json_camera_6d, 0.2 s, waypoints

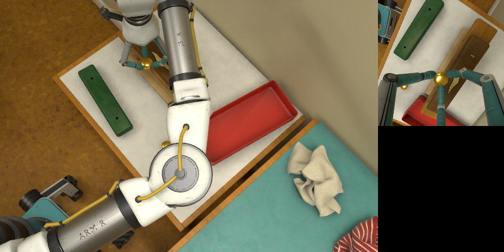R -109 -165 948, -2 32 95, 76 -61 23, 23, tips 0 -18 198, 16 9 198, -15 9 198. Camera 1018, 3 -33 -94
{"arm": {"position": [-0.109, -0.165, 0.948], "rotation": [-0.654, -0.721, 0.227, 0.756, -0.615, 0.226], "gripper": 0.023, "thumb": [0.000, -0.018, 0.198], "index": [0.016, 0.009, 0.198], "middle": [-0.015, 0.009, 0.198]}}

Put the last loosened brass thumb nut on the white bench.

{"arm": {"position": [-0.102, -0.101, 0.940], "rotation": [-0.287, -0.908, 0.304, 0.958, -0.261, 0.123], "gripper": 0.009, "thumb": [0.000, -0.009, 0.195], "index": [0.002, 0.000, 0.193], "middle": [-0.003, 0.001, 0.193]}}
